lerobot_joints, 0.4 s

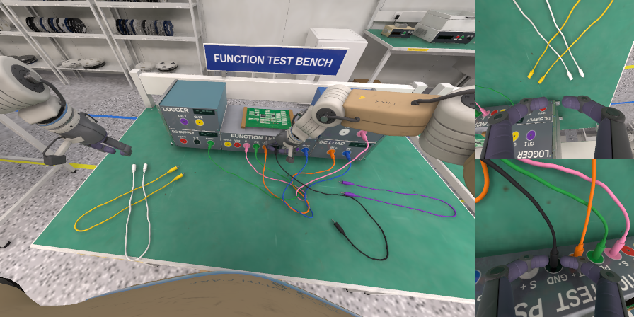R joints 94 13 -110 71 -49 -3 62, 555 -99 901, 36 24 -90, -1 97 25, 16, tips 0 -17 130, 0 16 131. L joints 143 62 -129 128 -73 9 56, 368 373 1042, 29 -3 -96, 10 99 0, 19, tips 0 18 130, 0 -17 130. Torso joints 517. Base. Camera 98 10 1382, 64 6 -77, 10 -99 0
{"right_j1.pos": 93.7, "right_j2.pos": 12.6, "right_j3.pos": -110.4, "right_j4.pos": 70.6, "right_j5.pos": -48.9, "right_j6.pos": -2.5, "right_j7.pos": 62.5, "right_grip.pos": 13, "right_thumb_x.pos": 0.0, "right_thumb_y.pos": -17.0, "right_thumb_z.pos": 129.6, "right_index_x.pos": 0.0, "right_index_y.pos": 15.7, "right_index_z.pos": 130.6, "left_j1.pos": 142.8, "left_j2.pos": 62.1, "left_j3.pos": -128.5, "left_j4.pos": 127.7, "left_j5.pos": -73.4, "left_j6.pos": 8.9, "left_j7.pos": 56.0, "left_grip.pos": 15, "left_thumb_x.pos": 0.0, "left_thumb_y.pos": 18.2, "left_thumb_z.pos": 129.9, "left_index_x.pos": 0.0, "left_index_y.pos": -17.0, "left_index_z.pos": 130.4, "t1.pos": 517.4, "forward.pos": 0.0, "left.pos": 0.0, "turn_left.pos": 0.0}

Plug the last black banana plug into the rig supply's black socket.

{"right_j1.pos": 98.9, "right_j2.pos": 20.1, "right_j3.pos": -108.2, "right_j4.pos": 89.4, "right_j5.pos": -53.4, "right_j6.pos": -7.9, "right_j7.pos": 65.4, "right_grip.pos": 15, "right_thumb_x.pos": 0.0, "right_thumb_y.pos": -17.9, "right_thumb_z.pos": 129.4, "right_index_x.pos": 0.0, "right_index_y.pos": 18.0, "right_index_z.pos": 130.7, "left_j1.pos": 142.9, "left_j2.pos": 62.2, "left_j3.pos": -128.5, "left_j4.pos": 127.9, "left_j5.pos": -73.5, "left_j6.pos": 8.9, "left_j7.pos": 56.2, "left_grip.pos": 15, "left_thumb_x.pos": 0.0, "left_thumb_y.pos": 17.9, "left_thumb_z.pos": 129.7, "left_index_x.pos": 0.0, "left_index_y.pos": -17.3, "left_index_z.pos": 130.6, "t1.pos": 517.5, "forward.pos": 0.0, "left.pos": -0.2, "turn_left.pos": 0.0}
